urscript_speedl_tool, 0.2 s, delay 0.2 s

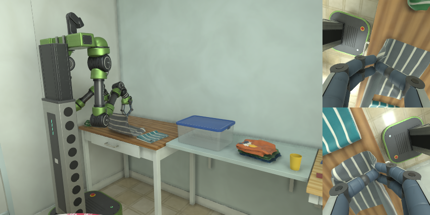R -284 423 1828, -4 100 -4, -84 -5 -55, 0, tips 0 -5 141, 12 6 144, -12 6 145. L -496 423 2012, -3 100 -4, 48 5 87, 0, tips 0 7 141, 12 -8 144, -12 -8 144. Base. Camera 1400, 0 20 98, 100 2 0

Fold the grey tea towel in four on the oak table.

speedl(in_tool([-0.031, -0.108, -0.107, 0.27, -0.11, 0.00]), a=5) # right
rq_move(255) # right
set_thumb([0.000, 0.000, 0.000]) # right
set_index([0.000, 0.000, 0.000]) # right
set_middle([0.000, 0.000, 0.000]) # right
speedl(in_tool([-0.021, 0.110, -0.108, -0.29, -0.08, 0.01]), a=5) # left
rq_move(255) # left
set_thumb([0.000, 0.000, 0.000]) # left
set_index([0.000, 0.000, 0.000]) # left
set_middle([0.000, 0.000, 0.000]) # left
set_base([0.000, 0.000, 0.00])
